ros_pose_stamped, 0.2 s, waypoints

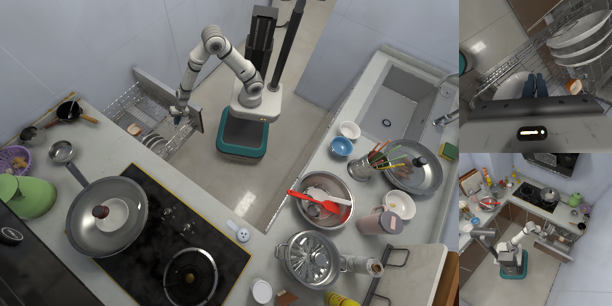R 317 -447 683, 37 -26 -89, 50 -75 43, 5. Base. Camera 979 -21 1857, -40 -4 -92, -17 98 3
pose: {position: {x: 0.3169, y: -0.4466, z: 0.6827}, orientation: {x: 0.925, y: 0.300, z: 0.139, w: 0.185}}
gripper: {position: 0.0055}
base: {forward: 0.0000, left: 0.0000, turn_left: 0.000}

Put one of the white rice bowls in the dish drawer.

pose: {position: {x: 0.3152, y: -0.4368, z: 0.6527}, orientation: {x: 0.917, y: 0.310, z: 0.140, w: 0.206}}
gripper: {position: 0.0004}
base: {forward: 0.0002, left: 0.0000, turn_left: 0.000}
